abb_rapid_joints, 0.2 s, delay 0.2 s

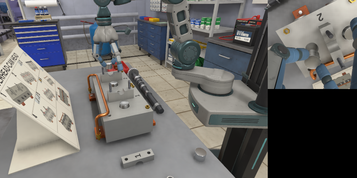R joints 28 -44 11 90 -2 80 -25, 562 22 171, -1 1 -100, 74 67 0, 25, tips 0 -21 157, 97 0 156, 0 23 157, -97 0 156. Torso joints 545. Base. Camera 386 738 413, 8 -88 -47, -100 -8 -3
MoveAbsJ [28.4,-43.7,10.5,89.6,-2.2,80.2,-24.8], vmax, fine, tool0;
g_MoveTo 24.9;
Set_thumb [0.0,-21.3,156.9];
Set_index [97.0,0.0,156.2];
Set_middle [0.0,22.6,157.4];
Set_ring [-97.5,0.0,156.1];
Set_torso [545.1];
Set_base [0.0,0.0,0.0];

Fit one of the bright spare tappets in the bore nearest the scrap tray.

MoveAbsJ [29.4,-45.5,11.8,94.9,0.5,73.3,-26.5], vmax, fine, tool0;
g_MoveTo 10.2;
Set_thumb [0.0,-8.2,150.8];
Set_index [96.9,0.0,156.2];
Set_middle [0.0,0.8,146.0];
Set_ring [-97.3,0.0,156.2];
Set_base [0.1,0.0,0.0];
